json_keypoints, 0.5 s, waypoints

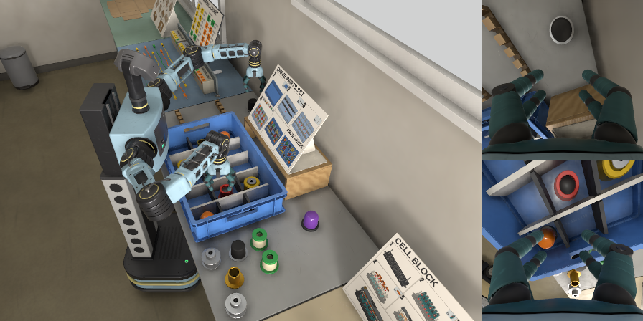R 370 -222 190, 0 0 -100, 100 0 0, 54, tips 18 -35 131, 19 35 131, -19 35 131, -19 -35 131. L 512 458 189, -1 0 -100, 100 0 -1, 55, tips 19 36 131, 19 -35 131, -19 -35 131, -19 35 131. Base. Camera 475 -1175 1241, -2 72 -69, 100 1 -1
{"right": {"points": [369.8, -222.5, 310.4, 332.8, -222.3, 190.3, 407.0, -222.4, 190.4], "thumb": [18.0, -35.2, 131.4], "index": [18.6, 35.2, 131.0], "middle": [-18.6, 35.2, 130.9], "ring": [-18.6, -34.8, 130.8]}, "left": {"points": [512.3, 458.2, 309.3, 549.2, 458.0, 189.1, 474.1, 458.3, 189.5], "thumb": [18.6, 35.9, 131.1], "index": [18.6, -35.4, 130.8], "middle": [-18.6, -35.4, 130.8], "ring": [-18.6, 35.3, 131.3]}, "base": [0.0, 0.0, 0.000]}

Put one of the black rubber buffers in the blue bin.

{"right": {"points": [369.8, -222.6, 310.4, 332.7, -222.4, 190.3, 407.2, -222.5, 190.4], "index": [18.6, 34.9, 130.9], "middle": [-18.6, 35.0, 131.0]}, "left": {"points": [509.0, 537.7, 215.9, 543.4, 552.4, 95.8, 474.0, 522.9, 96.0], "thumb": [18.6, 35.7, 131.1], "index": [18.6, -35.8, 130.8], "ring": [-18.6, 35.6, 131.3]}, "base": [0.1, 0.3, 0.000]}
